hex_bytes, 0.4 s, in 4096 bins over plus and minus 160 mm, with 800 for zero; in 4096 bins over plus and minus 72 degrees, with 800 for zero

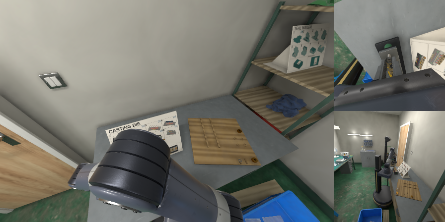R -243 645 124, 16 98 6, -34 0 94, 18. Base. Head 9 45. Camera 765, 0 71 71, 100 0 0

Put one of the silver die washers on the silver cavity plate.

7FF7FB8497EF807803DBF800800800800800
